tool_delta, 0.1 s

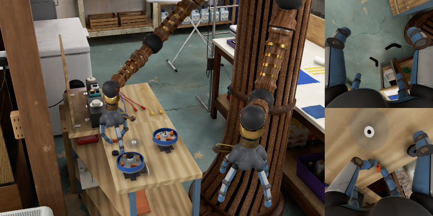R -245 1070 1595, 0 100 0, -92 0 -39, 21, tips 0 -20 178, 123 0 174, 0 21 178, -131 0 169. L 286 911 1059, 0 100 0, -58 0 82, 195, tips 0 110 179, 110 0 179, 0 -110 179, -110 0 179. Base. Camera 1089, 0 49 87, 100 1 0

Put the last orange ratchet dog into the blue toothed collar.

R499500500500500500485t500505497i499500501m500493496r503500502 L500500500500500500500 B500500500
